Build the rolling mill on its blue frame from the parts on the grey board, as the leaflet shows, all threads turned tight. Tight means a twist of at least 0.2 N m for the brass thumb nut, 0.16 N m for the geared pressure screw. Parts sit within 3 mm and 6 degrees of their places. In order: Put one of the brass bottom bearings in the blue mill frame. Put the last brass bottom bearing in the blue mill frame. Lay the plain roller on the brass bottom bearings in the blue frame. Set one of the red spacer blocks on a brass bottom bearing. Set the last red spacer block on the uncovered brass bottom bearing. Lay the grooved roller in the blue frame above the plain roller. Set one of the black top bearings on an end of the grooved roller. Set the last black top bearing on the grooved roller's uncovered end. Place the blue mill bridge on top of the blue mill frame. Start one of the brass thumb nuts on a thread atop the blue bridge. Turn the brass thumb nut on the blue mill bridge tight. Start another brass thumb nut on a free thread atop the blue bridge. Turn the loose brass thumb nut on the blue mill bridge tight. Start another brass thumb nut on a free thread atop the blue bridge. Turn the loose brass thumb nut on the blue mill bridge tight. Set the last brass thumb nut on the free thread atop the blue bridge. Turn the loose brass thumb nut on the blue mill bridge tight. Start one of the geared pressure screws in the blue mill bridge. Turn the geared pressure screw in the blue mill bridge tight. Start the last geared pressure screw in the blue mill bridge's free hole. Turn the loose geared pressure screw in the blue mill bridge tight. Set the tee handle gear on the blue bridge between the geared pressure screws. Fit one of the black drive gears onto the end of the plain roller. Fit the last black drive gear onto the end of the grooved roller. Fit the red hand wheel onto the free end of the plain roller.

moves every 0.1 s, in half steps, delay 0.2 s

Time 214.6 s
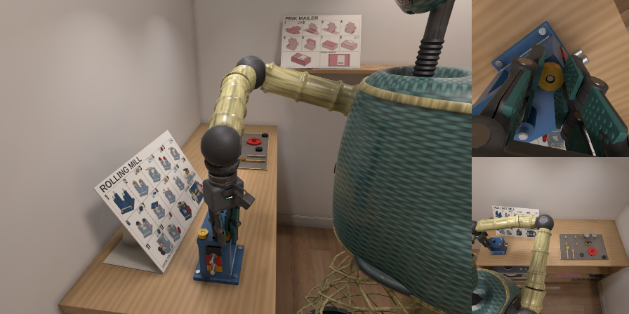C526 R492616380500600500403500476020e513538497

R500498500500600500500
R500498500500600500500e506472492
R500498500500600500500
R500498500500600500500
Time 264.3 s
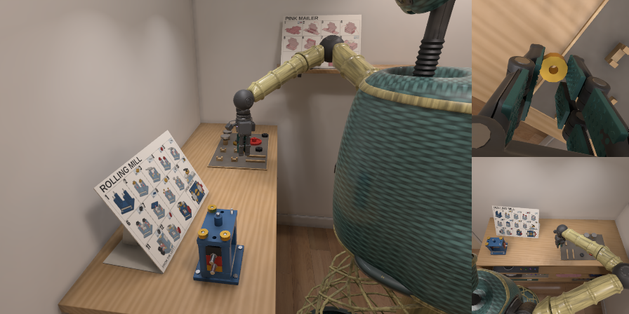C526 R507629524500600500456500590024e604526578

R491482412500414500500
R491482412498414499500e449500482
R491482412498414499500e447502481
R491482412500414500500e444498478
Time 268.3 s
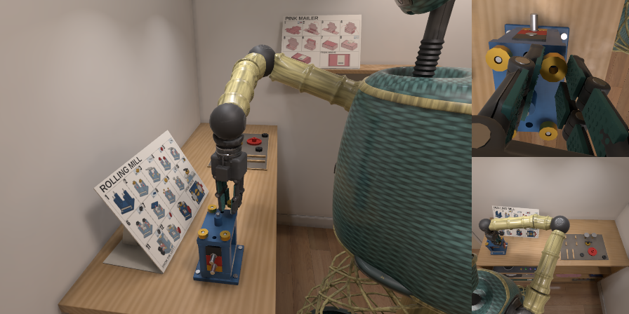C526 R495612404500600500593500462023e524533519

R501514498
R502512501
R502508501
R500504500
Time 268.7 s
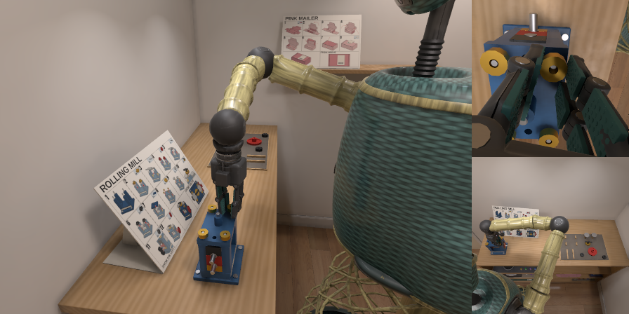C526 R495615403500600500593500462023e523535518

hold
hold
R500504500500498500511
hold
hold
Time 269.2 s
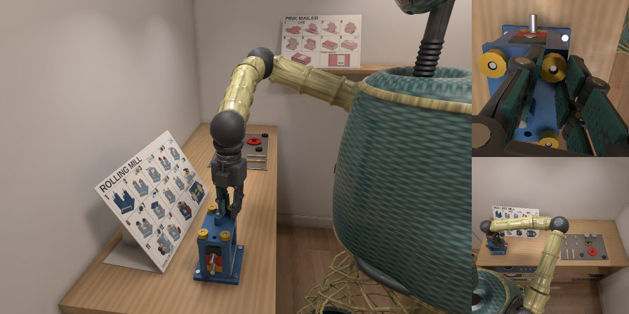C526 R495615403500600500593500463023e523535518

hold
R502498501
R504498506
R504498511500502500500
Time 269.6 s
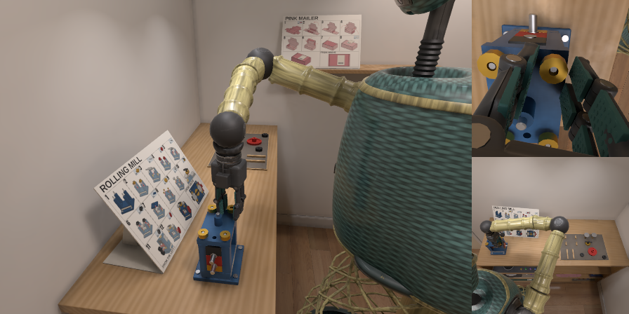C526 R495616404500600500593500463034e523535519

R504498511
R503498508
hold
hold
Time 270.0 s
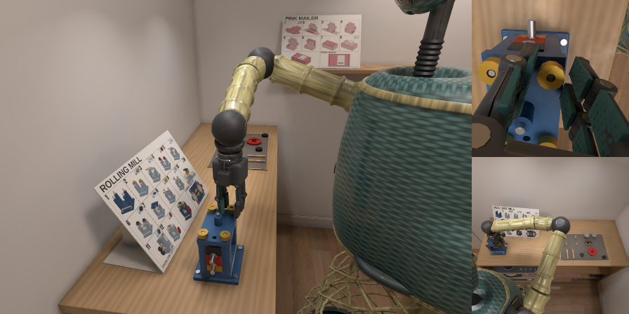C526 R496615406500600500593500462034e524535521

R500500500500500500478
hold
hold
hold
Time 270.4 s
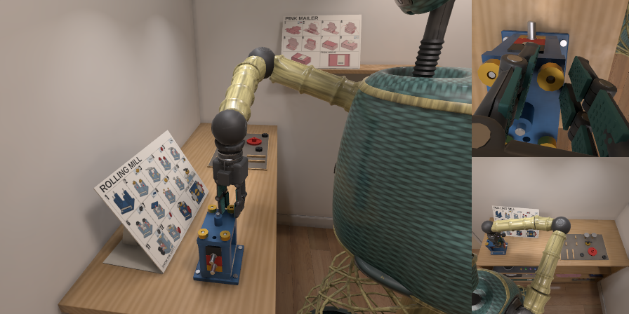C526 R496615406500600500593500462023e524535521

hold
hold
R500500500499522502500
R500500500499548502500
R500500500500572500500
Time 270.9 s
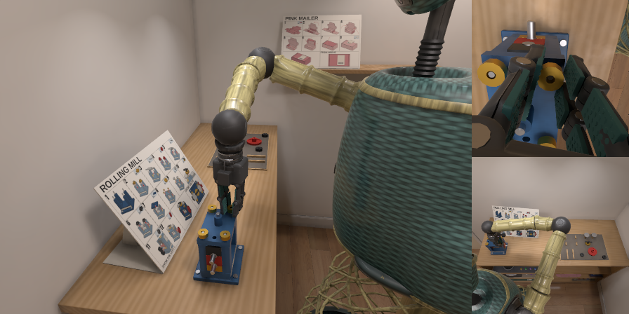C526 R496615406500600500590500456022e524534521

R500500500500592500500
R500500500500602500500
R500500500500602500500
R500500500500602500500
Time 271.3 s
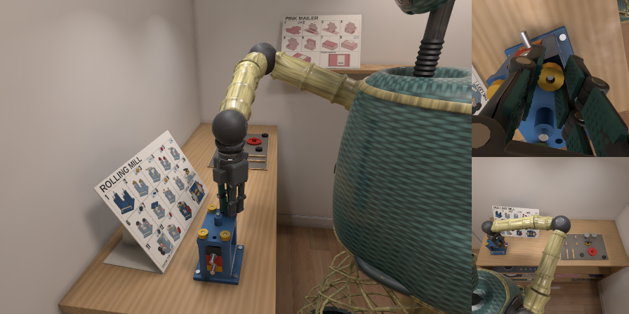C526 R496615406500600500545500411022e525528519

R500500500500604500500
R500500500500604500500
R500500500500602500500
R500500500500602500500
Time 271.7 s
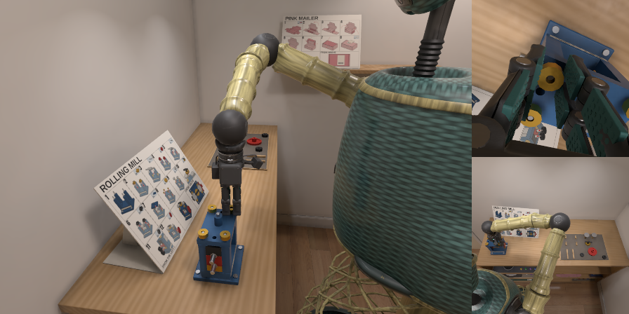C526 R496615406500600500478500402022e527520516

R500500500500604500500
R500500500500604500500
R500498500500602500500
R500498500500602500500
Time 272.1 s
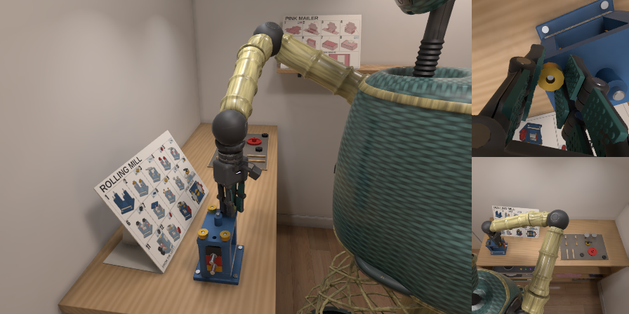C526 R496616406500600500415500447022e530510511

R500498500500604500500
R500498500500602500500
R500498500500602500500e521442459
R500498500500604500500
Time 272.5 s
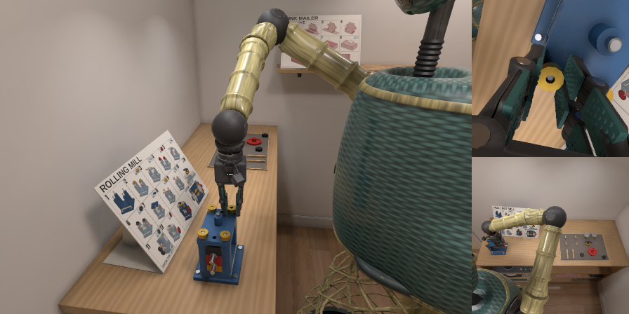C526 R496616406501600500405501531022e533500505

R500498500500604500500
R500498500500602500500
R500498500500602500500e530440437
R500498500500604500500
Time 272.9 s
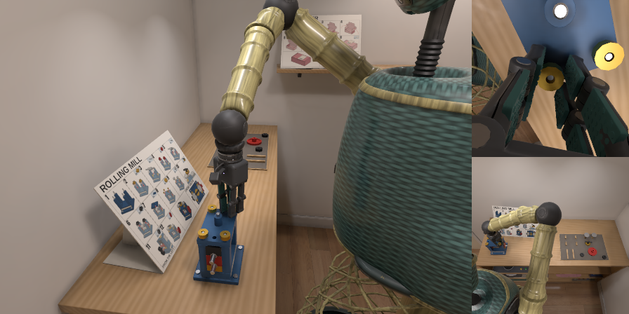C526 R496616406500600500447500585022e538488495

R501498498500602500500
R501498498500602500500
R501498498500602500500e535450421
R501498498500598500500e529462434
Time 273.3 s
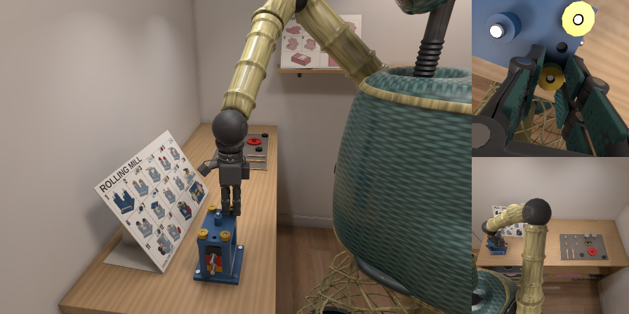C526 R496616406500600500532500595022e545476480

R501498498500592500500e516480466
R501496498500588500500e505494489
R501496498500588500500e501498498
R501496498500590500500e500500500
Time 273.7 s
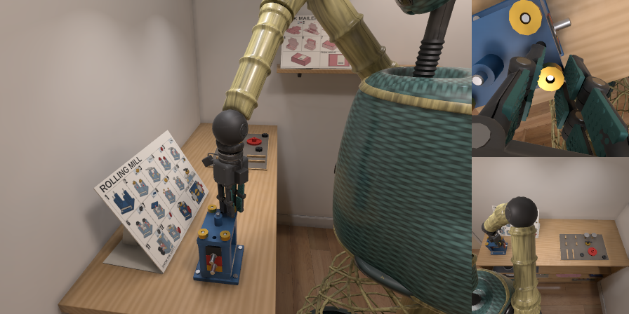C526 R496616406500600500582500557022e549471470

R501496498500590500500e501500503
R501496498498586499500e501500503
R501496498498572499500e501498498
R501496498500552500500e500500500
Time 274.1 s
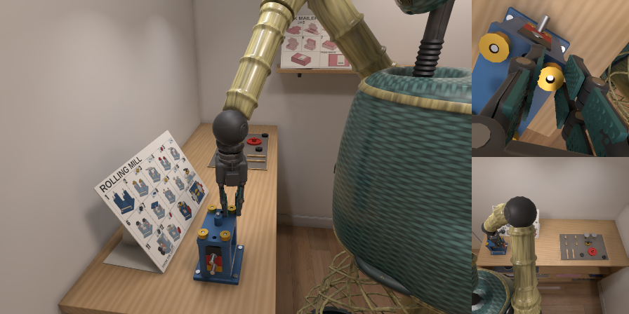C526 R496616406500600500599500485022e549471470

R501496498500528500500
hold
hold
R501496498500498500511
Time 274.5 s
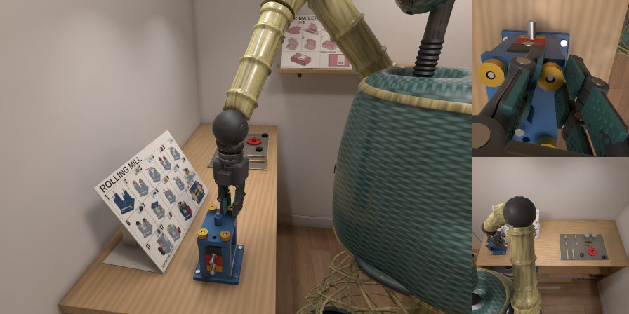C526 R496616406500600500592500461022e549470469

hold
hold
hold
R500502500500496500500
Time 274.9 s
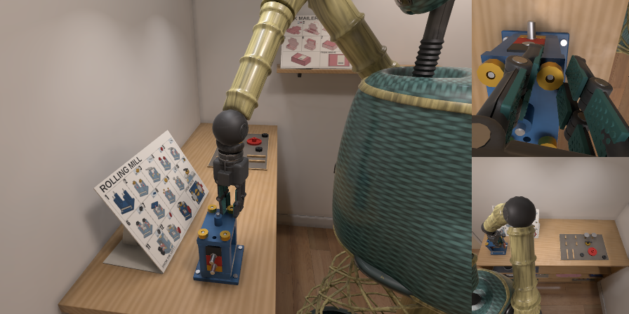C526 R496615406500600500592500461033e549470470

R500500500500476500500
R500500500500452500500
R499500502500426500500
R499500502500406500500
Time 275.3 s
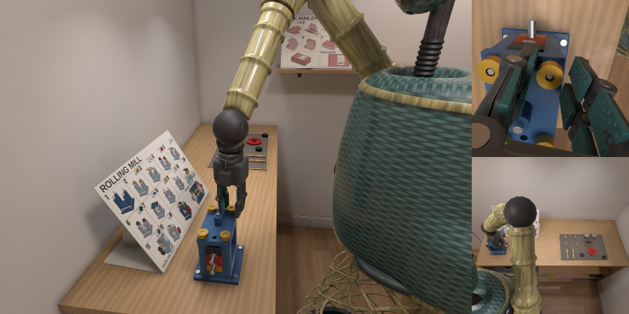C526 R496615406500600500598500479033e547472474

R500500500500398500500
R500502500500398500500
R500502500500398500500
R500500500500398500500
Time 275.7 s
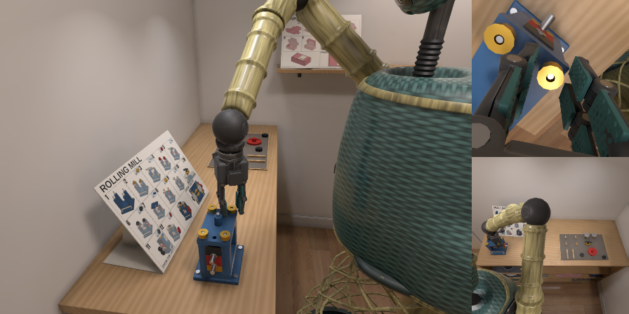C526 R496616406500600500586500552033e540484490

R500500500500398500500
R500500500502398501500
R501500498502398501500
R501500498500398500500
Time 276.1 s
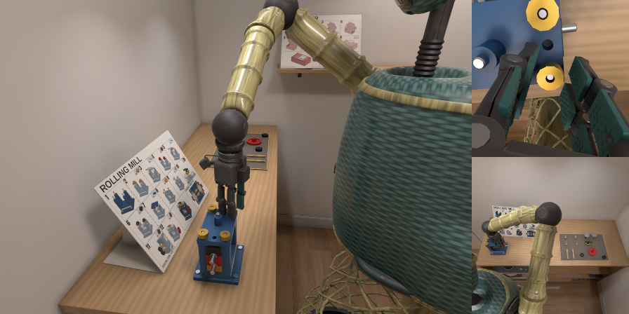C526 R496615406500600500534500594033e535497503

R500502500500398500500
R501502503500398500500
R502500501500398500500
R501500498500398500500
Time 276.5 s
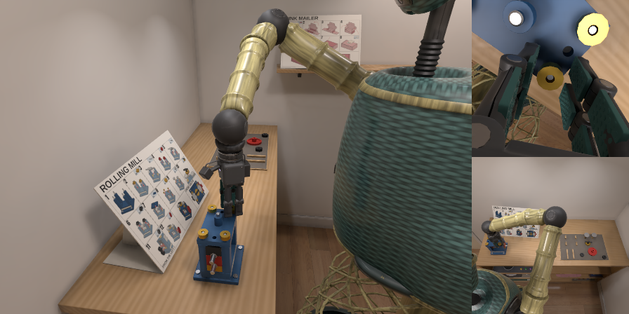C526 R496616406500600500449500586033e530509511

R499500497502398501500
R500502500502396501500
R500500500500398500500
R500500500500398500500
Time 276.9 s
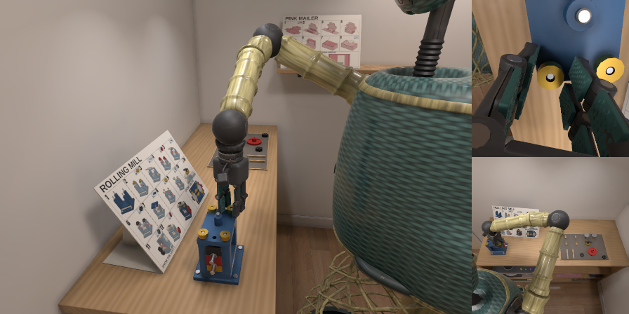C526 R496616406500600500403500525033e528519516

R500500500500398500500
R500502500502396501500
R500500500502398501500
R501500498501402498500
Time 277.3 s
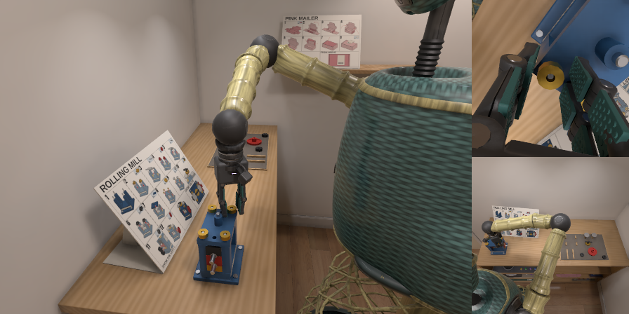C526 R496616406500600500414500449033e526527519

R500500500500420500500
R500500500500444500500
R502500501500472500500
R501500498
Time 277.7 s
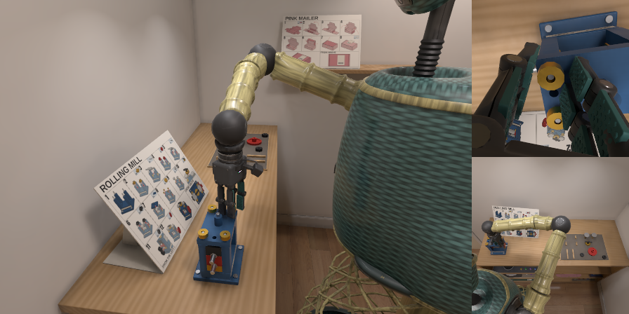C526 R496616406500600500455500411033e525533521

hold
R500500500500500500479
hold
hold
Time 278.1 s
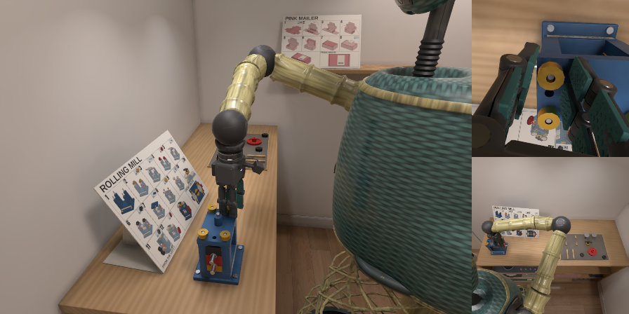C526 R496616406500600500462500408033e525533521

hold
R500500500500506500500
R500500500500524500500
R500500500500548500500
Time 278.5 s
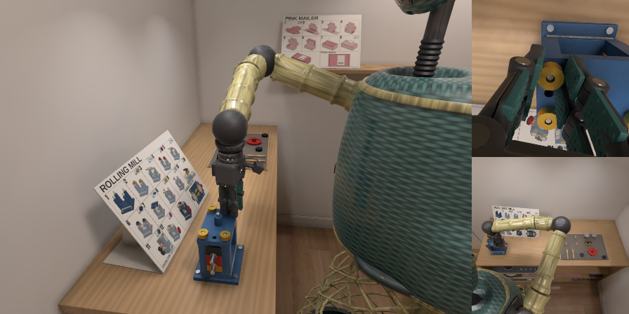C526 R496616406500600499461499408022e525533521

R500500500500576500500
R500500500500594500500
R500500500500602500500
R500500500500604500500
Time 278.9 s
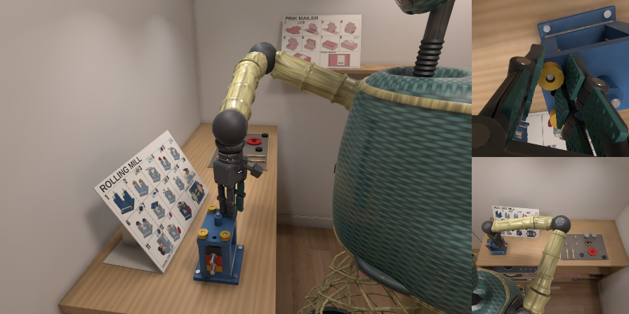C526 R496616406500600500419500441022e526528519

R500500500500604500500
R500500500500604500500e509466486
R500500500500602500500
R500500500500604500500
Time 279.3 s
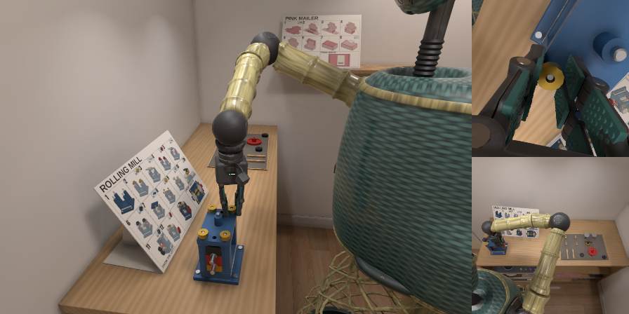C526 R496616406500600500401500516022e528519516

R500500500500604500500
R500498500500604500500
R500498500500604500500
R500498500500602500500
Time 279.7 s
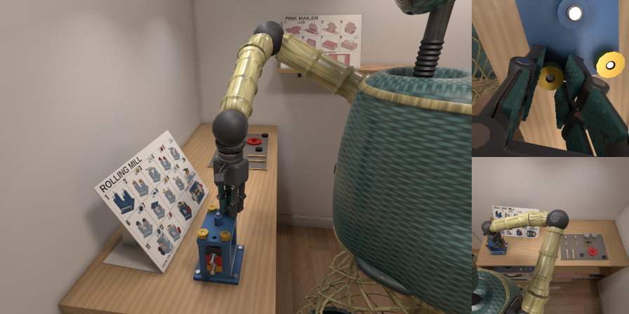C526 R496616406500600500442500582022e530510511

R500498500500602500500
R500498500500604500500
R500498500500604500500
R500498500500604500500
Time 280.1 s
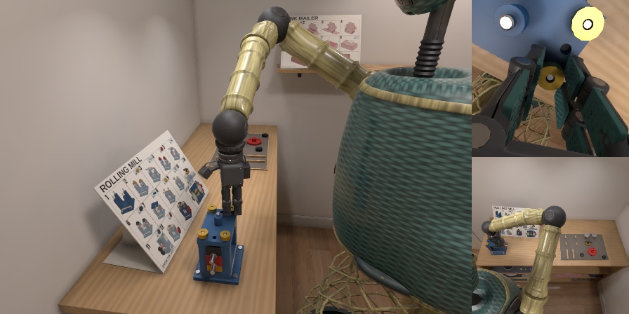C526 R496616406500600500507500600022e534498504

R500498500500602500500
R500498500500602500500
R500498500500604500500e531438435
R500498500500604500500
